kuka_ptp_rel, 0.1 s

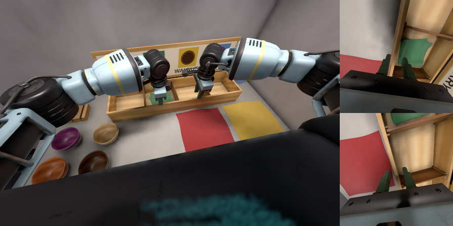R joints 107 45 -96 97 -98 79 -36, 527 -241 122, 10 -1 -99, 99 -1 10, 34. L joints 102 3 -89 74 77 -87 -19, 522 -41 124, 11 0 -99, 99 -1 11, 31. Torso joints 464. Base. Head -12 55. Camera 146 -14 551, 56 -11 -82, -20 -98 0

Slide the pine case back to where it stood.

R: PTP_REL {A1 -1.06, A2 -0.54, A3 -0.09, A4 -1.69, A5 0.85, A6 -0.27, A7 -1.67}
L: PTP_REL {A1 -0.95, A2 -1.06, A3 -0.10, A4 -2.54, A5 0.53, A6 -0.16, A7 -0.94}
